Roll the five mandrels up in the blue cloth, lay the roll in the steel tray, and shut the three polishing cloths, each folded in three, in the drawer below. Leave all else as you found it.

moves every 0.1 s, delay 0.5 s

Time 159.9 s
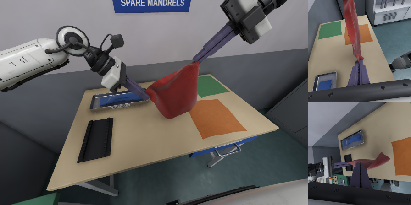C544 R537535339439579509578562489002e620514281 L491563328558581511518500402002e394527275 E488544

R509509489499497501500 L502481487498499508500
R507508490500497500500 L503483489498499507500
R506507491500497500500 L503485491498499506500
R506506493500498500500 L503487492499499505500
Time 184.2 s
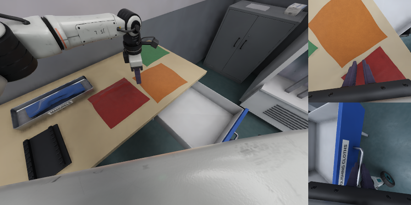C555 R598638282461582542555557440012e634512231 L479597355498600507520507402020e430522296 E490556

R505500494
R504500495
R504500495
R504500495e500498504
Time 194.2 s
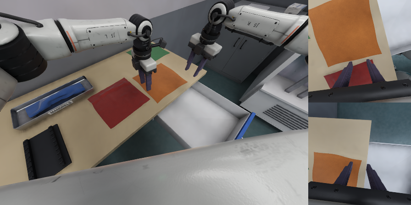C555 R549595370495600505563508422050e595528308 L490600347499600501556502417050e436523296 E490556

R502516501 L501515499
L501505500
R500500500
hold
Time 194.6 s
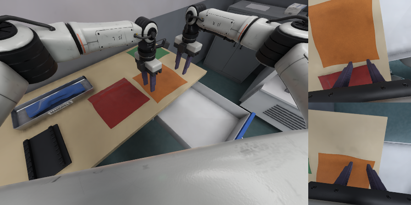C555 R537602380500600499563500422050e573532316 L494602346501600500563499423050e439525297 E490556

R500501501 L500501500
R500504501 L499505500
R499508501500499500500 L499509500500500501500
R500508501 L499509500
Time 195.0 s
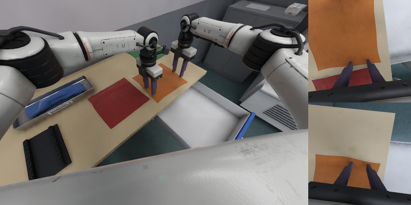C555 R537607381500600500563500422050e574534315 L495607346501600500563500422050e439527297 E490556

R500506500 L500506500
hold
hold
R500500500 L500500500
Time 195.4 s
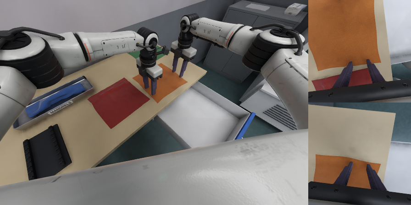C555 R537609381500600500563500422050e573535316 L494609346500600500563500422050e439528297 E490556

hold
hold
R500502500 L500501500
R500503500 L500502500
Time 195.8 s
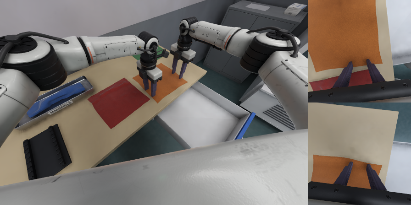C555 R537611381500600500563500423050e573535316 L494611346500600500563500422050e440529297 E490556

R500504500 L500503500
R500504500 L500503500
R500504500 L500502500
R500505500 L500503500
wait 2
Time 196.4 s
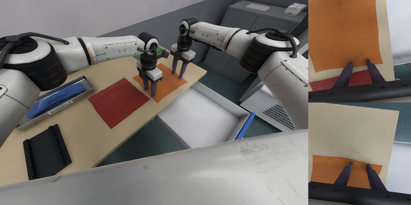C555 R537612381500600500563500423050e573536316 L494612346500600500563500422050e440530297 E490556

R500505500500500500494 L500503500500500500493
hold
R500504500
L500503500500500500504
hold
R500505500
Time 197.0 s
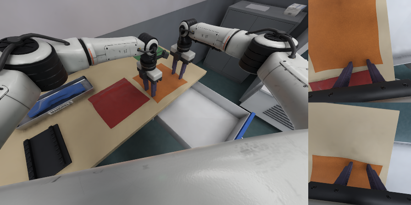C555 R537612382500600500563500423050e573536316 L494612347500600500563500422050e440530297 E490556

R500505500499500500495 L500502500500500500496
hold
L500503501
hold
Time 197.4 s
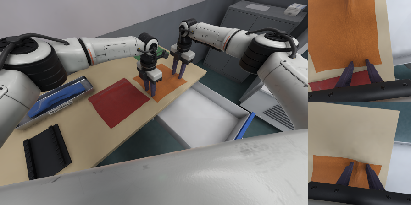C555 R537612382500600501563500423044e573536316 L494612347500600500563500422043e439530297 E490556

L500503500
hold
R500504500500500500495 L500503500500500501494
hold
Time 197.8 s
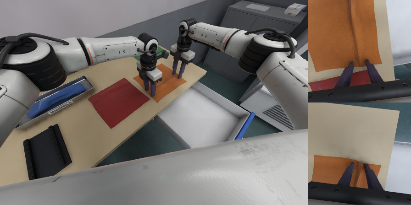C555 R537612382500600500563500423039e572536316 L494612347500600501563500422039e439530297 E490556

R500505500
hold
hold
hold
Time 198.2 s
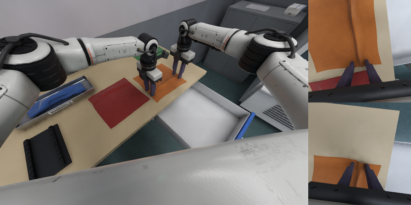C555 R537612382500600500563500423039e572536316 L494612346500600501563501422033e440530297 E490556

R500505500499500500494 L499503501500500500496
hold
hold
L500504500
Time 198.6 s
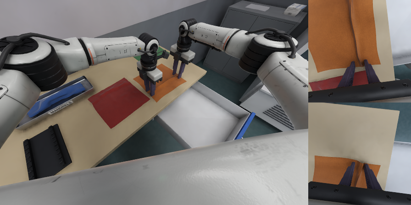C555 R537612382500600501563500423034e572536316 L494612347500600501563501422033e440530297 E490556

hold
hold
L500503501
hold
R501505499500500501496 L499503500500499500494
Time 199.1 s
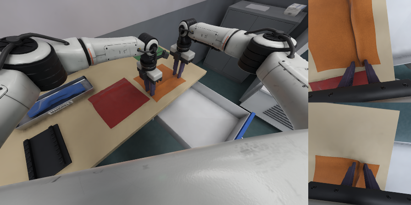C555 R537612382500600500563500423028e572536316 L494612347500600501563501422033e439530297 E490556

hold
R501504500499500500500
R500505500 L500504501
R500505500
L500503500
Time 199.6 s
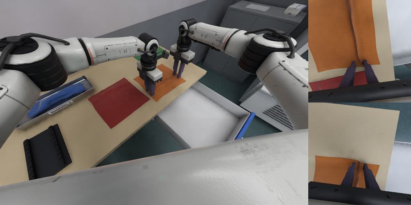C555 R537612382500600500563500423028e573536316 L494612347500600501563501422023e439530297 E490556

R500504500500500500494 L500503500500500500496
hold
hold
hold
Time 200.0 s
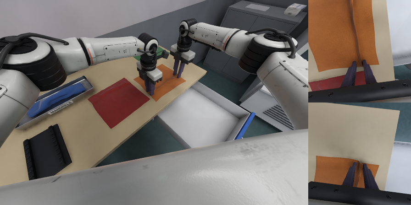C555 R537612382500600500563500423024e572536316 L494612347500600501564501423023e440530297 E490556

hold
hold
R500505500499500500495 L499503501499500500494
hold
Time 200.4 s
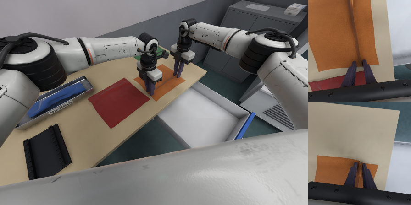C555 R537612382500600501563500423018e573536316 L494612346500600501564501423019e439530297 E490556

R501504500
hold
hold
hold
R501504500500500500496 L500503500500500501496
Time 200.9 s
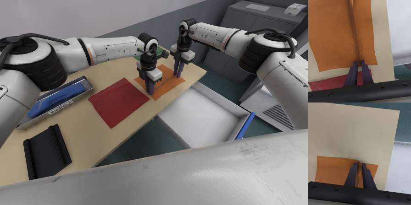C555 R537612382500600500563500423018e572536316 L494612347500600500564500423014e440530297 E490556

hold
L500503500500500500496
R500505500 L499503500500500500505
hold
L500503500500500500490
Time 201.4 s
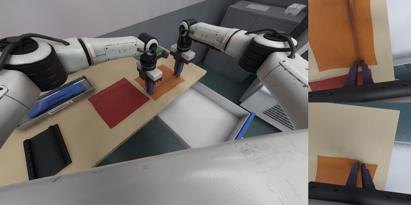C555 R537612382500600500564500423011e572536316 L494612347500600500564500423014e440530297 E490556

R501504500499500500495 L500503500500500500496
L499504500499500500505
hold
R500501501 L500501501500500500500
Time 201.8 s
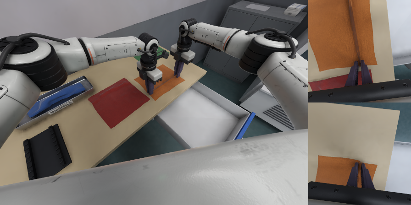C555 R537612382500600500563500423011e572536316 L494612347500600501564501423004e440530297 E490556

hold
hold
L500500500
hold
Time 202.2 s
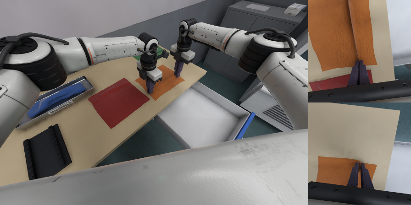C555 R537612382500600500564500423009e572536316 L494612347500600501564500423005e440530297 E490556

L500500500500500500495
hold
hold
hold
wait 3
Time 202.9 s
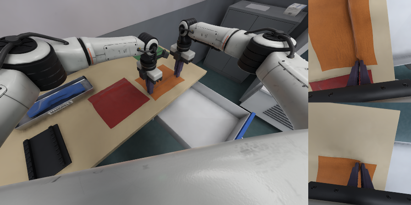C555 R537612382500600500563500423009e572536316 L494612347500600501564501423005e439530297 E490556

hold
R500494500 L499495501
R500487501 L498488502499500500500
R498478502501500500500 L498478502
R497471502 L498472502
R498468503 L498469502
R498469502 L498469502
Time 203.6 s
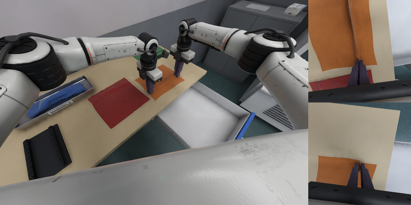C555 R537611381500600499563500423009e572535316 L494611347500600501564501423002e439529297 E490556

R499469499 L498468500
R500467496 L500467496
R501466495 L501467494
R501467494 L501468494
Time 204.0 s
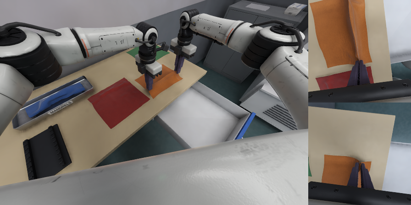C555 R536599383500600501563501423009e571530316 L494599348500600500563500423002e439523297 E490556

R503473493 L503473493
R505478491 L505478491
R506481490 L506481490
R506482489 L506482490
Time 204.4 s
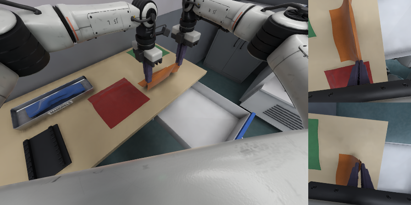C555 R536585381500600501563501423009e572523315 L493585347500600501564500423002e438516296 E490556

R505487490 L506486489
R506492490 L505492489
R506495490 L505495490
R505495490 L505495491
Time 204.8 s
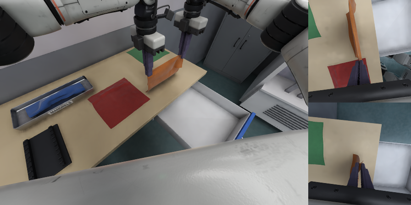C555 R538574378500600501564501423009e577518314 L495574343500600500564500423002e438510294 E490556

R503497494 L503497494
R501499498
hold
hold
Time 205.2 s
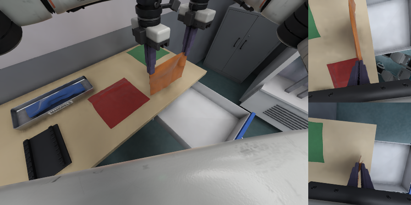C555 R540570374500600501563501423009e582516312 L497570339500600500564500423002e437507293 E490556

hold
hold
hold
hold
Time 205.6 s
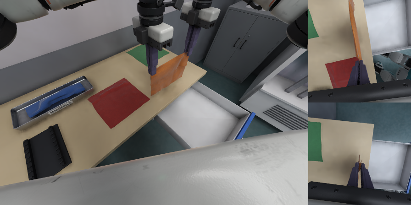C555 R541569371500600500563500423009e584516311 L498569337500600500564500423002e437507293 E490556

hold
hold
hold
hold
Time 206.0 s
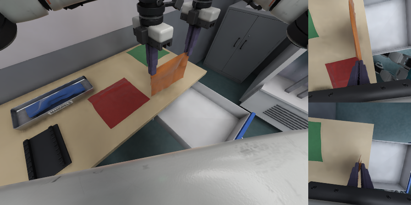C555 R541569371500600500563500423009e584516311 L498569337500600500564500423002e437507293 E490556

hold
hold
hold
hold
B500500494
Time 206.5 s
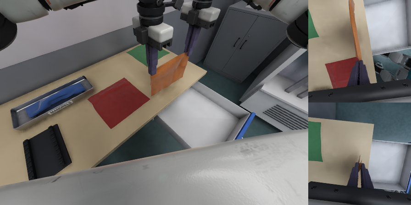C555 R541569371500600500563500423009e584516311 L498569337500600500564500423002e437507293 E490556

B500500481
R501500500 L502500500 B500500465
R502500500 L502500500500501501500 B500500451
R502500500500501500500 L502500500 B500500441
R502500499 B500500434
B500500432
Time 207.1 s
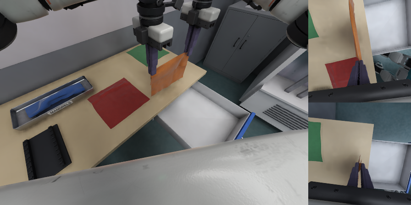C555 R541569371500600500564500423009e584516311 L498569337500600500564500423002e437507293 E490556

B500500433
B500500439
B500500448
R499500500 B500500460
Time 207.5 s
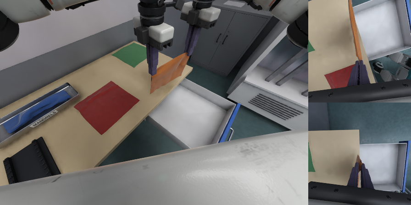C555 R541569371500600500563500422009e585516311 L499569337500600500563500422002e438507293 E490556

R498500500 B500500474
L499500500 B500500489
R498500501500499499500 L498500500
hold
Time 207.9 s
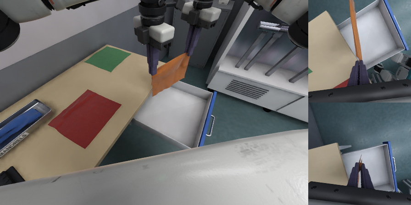C555 R541569371500600500563500422009e586516310 L499569337499600500563501422002e439507294 E490556

hold
hold
R500500500
hold
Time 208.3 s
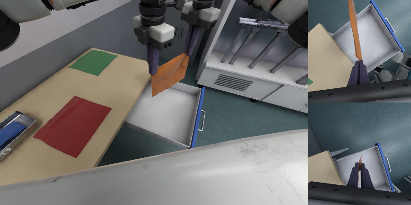C555 R541569371500600500563500422009e584516311 L498569337499600500563501422002e438507293 E490556

hold
hold
hold
hold
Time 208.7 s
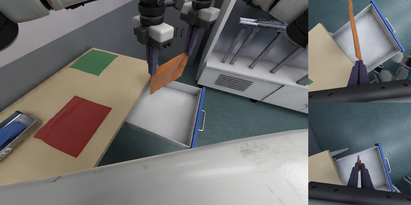C555 R541569371501600500563500423009e584516311 L498569337500600500563500422002e438507293 E490556

hold
hold
hold
hold
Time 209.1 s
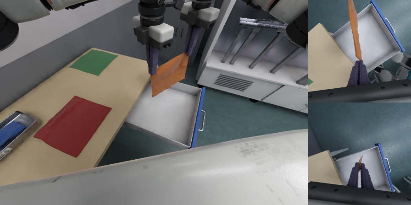C555 R541569371501600500563500423009e584516311 L498569337500600500563500422002e438507293 E490556

hold
hold
hold
hold
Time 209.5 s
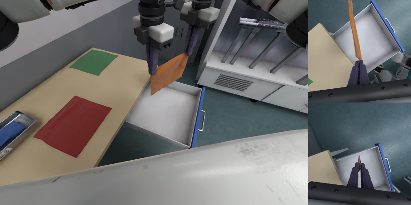C555 R541569371501600500564500423009e584516311 L498569337500600500563500422002e438507293 E490556

hold
hold
hold
hold
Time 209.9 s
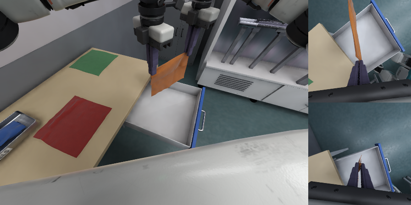C555 R541569371501600500563500423009e584516311 L498569337500600500563500422002e438507293 E490556

hold
hold
hold
hold
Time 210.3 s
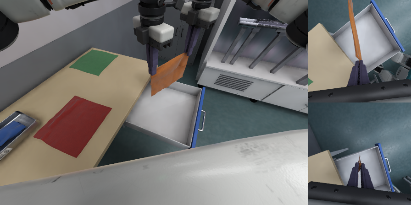C555 R541569371501600500563500423009e584516311 L498569337500600500563500422002e438507293 E490556

hold
hold
hold
hold
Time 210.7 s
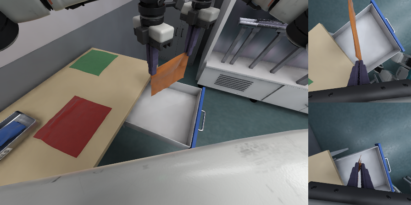C555 R541569371501600500563500423009e584516311 L498569337500600500563500422002e438507293 E490556

hold
R496502498500497500500 L500502493500497500500
R492505496500494501500 L500505487500493500500
R490508495500492501500 L500509485500492499500
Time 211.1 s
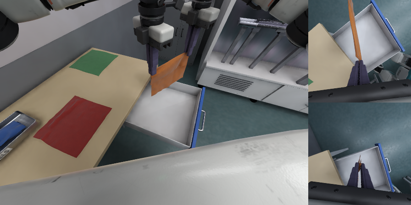C555 R541569371501600500563500423009e584516311 L498569337500600500563500422002e438507293 E490556

R490512496500492500500 L501512484499492499500
R489516496500492500500 L501516484499492500500
R489519496499492500500 L501519485500492500500
R490521495500492500500 L502521485500492500500
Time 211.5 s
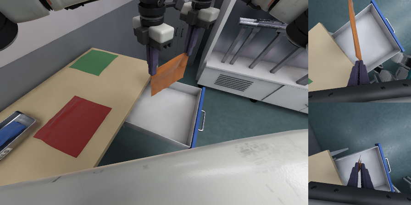C555 R540570371500600500566500425009e584516311 L498569335499600500566501425002e436506293 E490556

R490522495500492500500 L502522485499492500500
R490523495500492500500 L502523486500491500500
R489524495500492500500 L502524486500491500500
R489524494500491500500 L502523486500492500500
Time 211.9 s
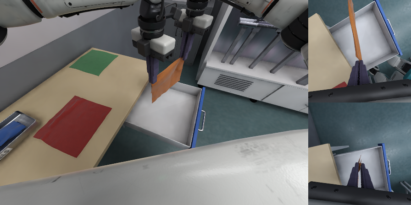C555 R535575369500600500575500433009e583519312 L499575328500600500575500433002e432508293 E490556

R488523494500491501500 L502523487500492500500
R489521494500492501500 L502521487500492500500
R489519494500492500500 L502519487500492500500
R490516496500493500500 L503517489500493500500
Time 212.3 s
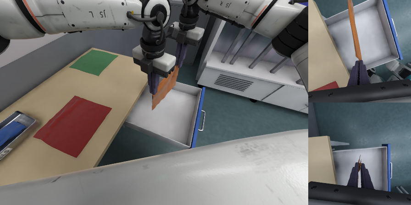C555 R530587366500600500583500445009e582524313 L500587321500600500584500445002e430511294 E490556

R492514497500494500500 L503514492500494500500
R495510499 L502510496500496500500
R498507500500499500500 L501506499
R498508501 L498508500
